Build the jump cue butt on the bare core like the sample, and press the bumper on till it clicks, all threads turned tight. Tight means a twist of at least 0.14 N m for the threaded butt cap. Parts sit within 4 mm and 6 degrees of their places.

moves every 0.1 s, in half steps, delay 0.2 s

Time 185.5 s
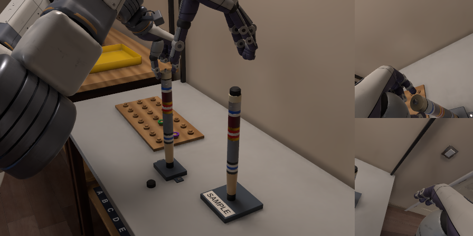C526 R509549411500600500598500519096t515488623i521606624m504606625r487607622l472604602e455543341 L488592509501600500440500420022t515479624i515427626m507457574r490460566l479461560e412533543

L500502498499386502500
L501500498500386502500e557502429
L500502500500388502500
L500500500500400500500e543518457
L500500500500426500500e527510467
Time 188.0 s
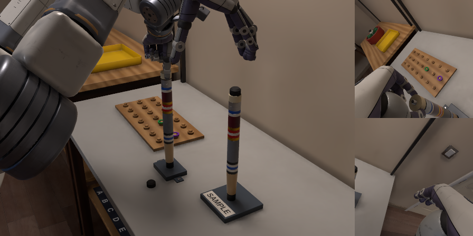C526 R510550411500600500598500519096t515488623i521606624m504606625r487607622l472604602e455543341 L488592509500600500505500400013t516474624i515435626m507456568r491460560l480461555e421528528

L499500502500588500500
L499500502500602500500m500499498r499499499l500499499
L499500502498604500500t499489497i502510497m499499498e436532585
L499500502498606500500t499488497i502512497r499499499l500499499
L499500502500604498500t498486496i502513496r500499499l500499499
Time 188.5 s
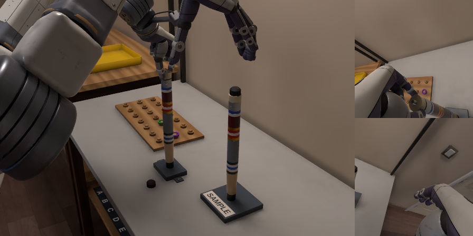C526 R510550411500600500598500519096t515488623i521606624m504606625r487607622l472604602e455543341 L488592509499600500434500425014t516474624i515436625m507455564r490460558l479460552e408531544

L499500502500606498500t498485496i502515496m500500499e448566576
L499500502500604500500t498483496i502517495r500499499l500499499
L499500502498602500500t498483495i503518494r500499499
L501500504498602500500e496584544
L501500504498600500500r500499499e520594532
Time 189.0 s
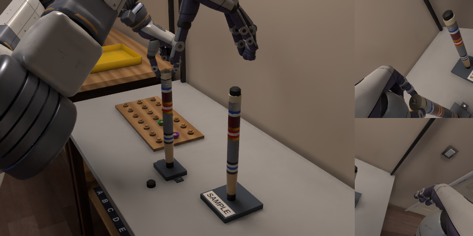C526 R510549411500600500598500519096t515488623i521606624m504606625r487607622l472604602e455543341 L488592508500600501400500509012t517472624i515435626m506455563r490458557l478459551e397547561

L501500506498600500500
L501500506498602500500
L501500504499604502500
L501500504499606502500
L503500503499608502500
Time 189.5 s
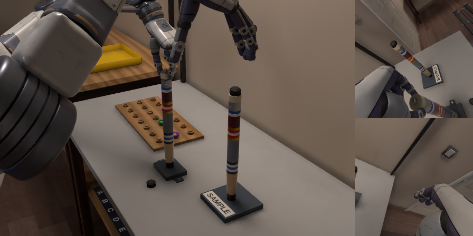C526 R509549411500600500598500519096t515488623i521606624m504606625r487607622l472604602e455543341 L488592508501600501446499584012t517472624i515435626m506455563r490458556l478459551e406563564

L503500503499606502500e581506450
L503500503500606502500
L502500501500606502500t497485496i503520494e580486430
L502500501500604502500
L502500501500572502500
